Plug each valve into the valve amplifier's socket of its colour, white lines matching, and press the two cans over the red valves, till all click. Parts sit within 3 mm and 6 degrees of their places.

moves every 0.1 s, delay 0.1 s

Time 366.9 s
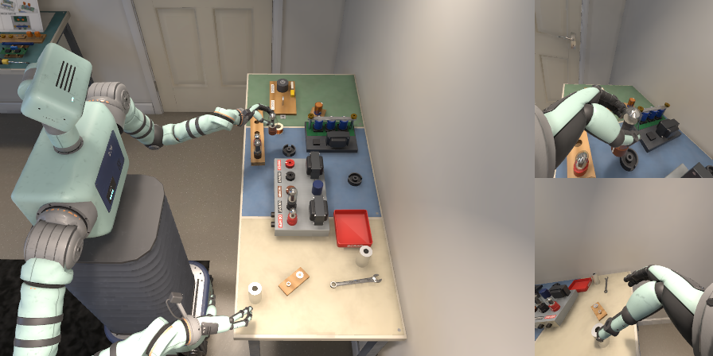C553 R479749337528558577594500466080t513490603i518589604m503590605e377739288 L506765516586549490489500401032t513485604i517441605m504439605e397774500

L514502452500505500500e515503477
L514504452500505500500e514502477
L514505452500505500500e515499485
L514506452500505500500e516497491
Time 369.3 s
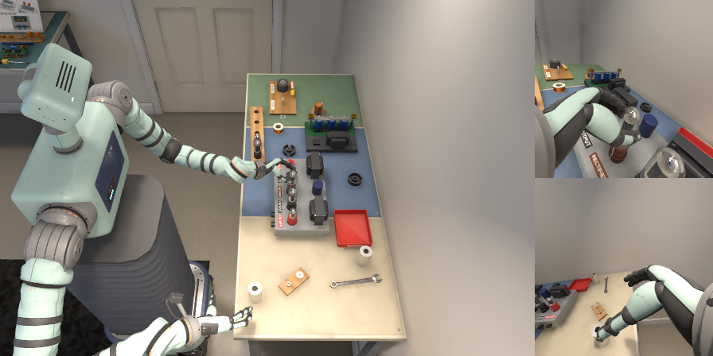C553 R479749337528557577594500466080t513490603i518589604m503590605e377740288 L523780462581551471466499406032t513485604i517441605m504439605e414773484

hold
L499504501t501481495i500512497m500507498
L499508501t502468489i500520493m500511496
L499509501t504460483i500526490m500515495
L499512501i499527489
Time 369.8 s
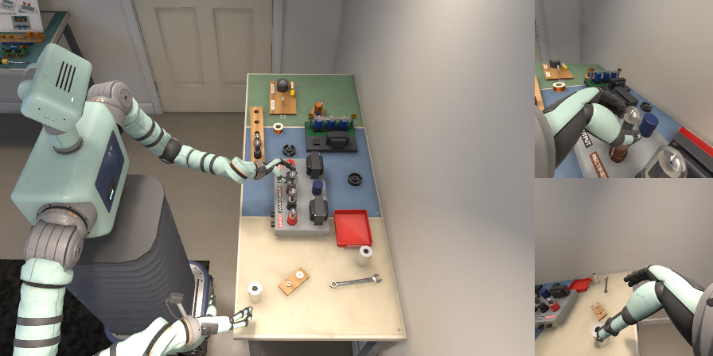C553 R479749337528557577594500466080t513490603i518589604m503590605e377739288 L523781462581551471466499406031t514484604i518441605m504439605e414773484

L500514501t501459482i495527489m500516495
L500515502t502459482i491524490
L500516502i494526489
hold
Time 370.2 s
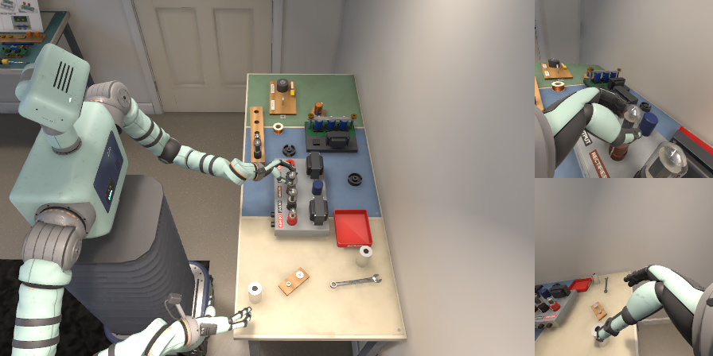C553 R479749337528557577594500466080t513490603i518589604m503590605e377740288 L523781462581550470466500406030t516483604i524443605m504438605e414773485

hold
hold
L502508502
L502503502e502499502
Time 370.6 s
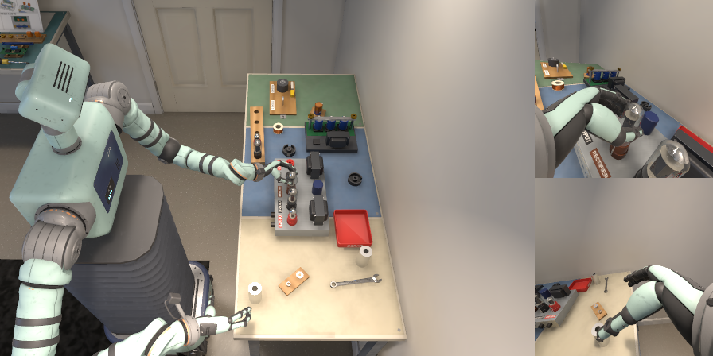C553 R479749337528557577594500466080t513490603i518589604m503590605e377740288 L522782462581550470466499406029t519483604i527443605m504438605e414774485

L501500502
L501497502
L501497502
hold
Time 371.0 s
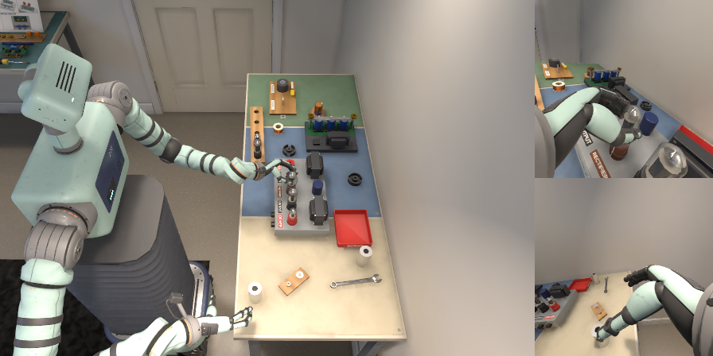C553 R479749337528557577594500466080t513490603i518589604m503590605e377740287 L523781462580551470466499406029t515483604i525444605m503438606e414773485

Lt504459481i492523489
hold
hold
Lt508460481i498526488
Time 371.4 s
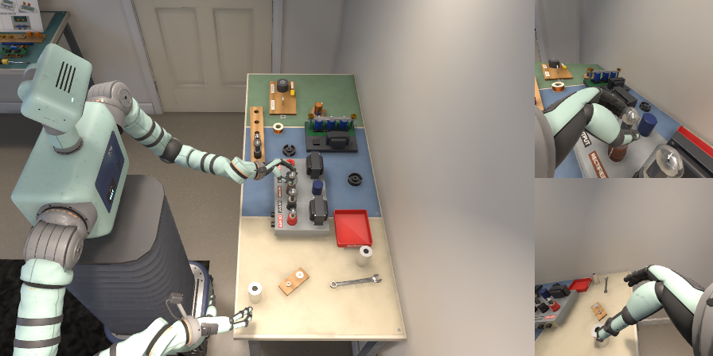C553 R479749337528557577594500466080t513490603i518589604m503590605e377739287 L523780462581551470466499406029t512483604i518443605m503438606e415773485

Lt508462484i499525490m501515495
Lt508469489i499520493m501513496
L499501503t507473491i498516494m500511496
L499497502t506476493i497514496m500510497
L499492502t506478494i498513496m500509497
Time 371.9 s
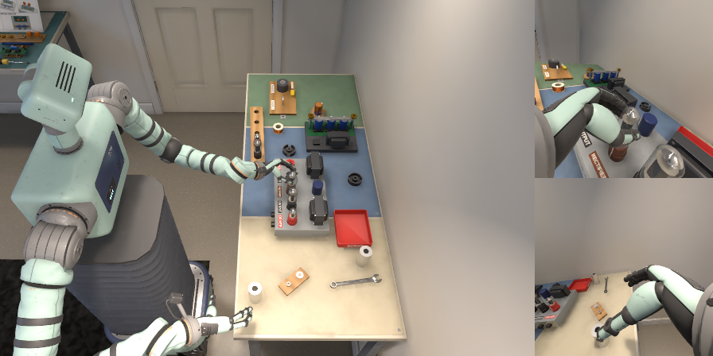C553 R479749337528557577594500466080t513490603i518589604m503590605e377740287 L523780462581551470466499406030t513483604i520443605m503439606e415773485

L499488503t507480495i498511497m500508498
L498486502t506481495i498509497m500507498
L497486502t504483496m500505499
L498488502i499506498m500504499
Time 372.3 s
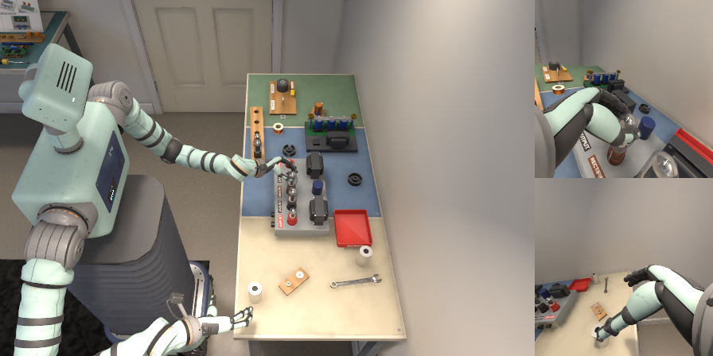C553 R480749337527557577594500466080t513490603i518589604m503590605e377739287 L523776462580551470466499406025t516481604i519446605m503441605e415773484

L498494503t501485497i500508498m500506499
Lt498497500i500504500m500506499
Lt495503502i500500501m501504500
hold
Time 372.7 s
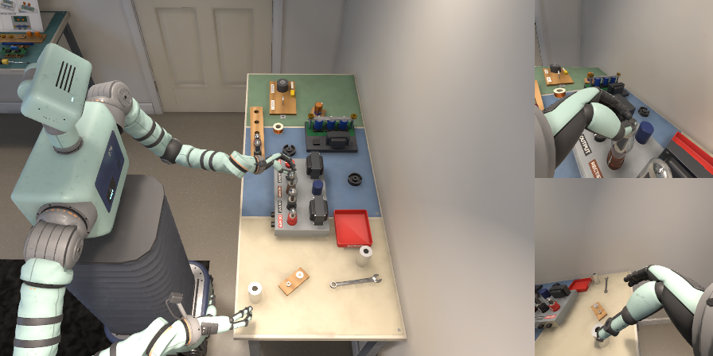C553 R479749337528557577594500466080t513490603i518589604m503590605e377740288 L523773462581551471466499406006t519467601i518453603m503445605e416773484

Lt495501500i499500500m501503499
Lt495499500i500502500m500503499
Lt496498499i500503499m500504498
Lt496497499i500503499
Lt496497499
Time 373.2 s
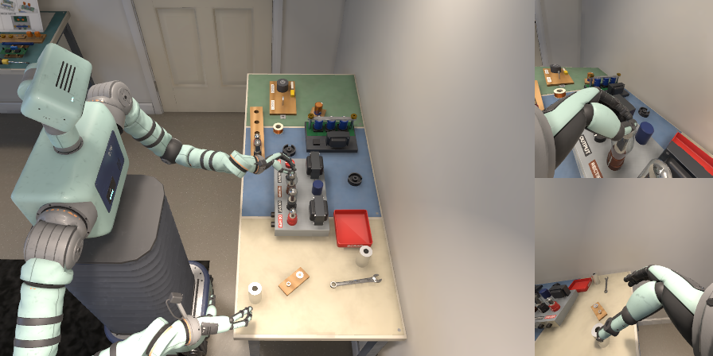C553 R479749337528557577594500466080t513490603i518589604m503590605e377740288 L523773463581551471467499406005t518468602i518454604m503446605e416773484

Lt496504501i500495501m500499500
Lt495516503i500482503m500490501
Lt495524502i500475502m500484500
Lt495525502i500479501m500485500
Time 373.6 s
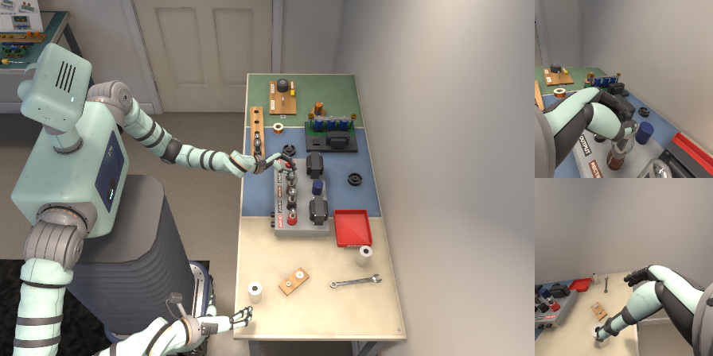C553 R479749337528557577594500466080t513490603i518589604m503590605e377740288 L523773463581551471467499406010t518470602i517450604m503444605e416773484

Lt497516500
Lt499506500
hold
hold
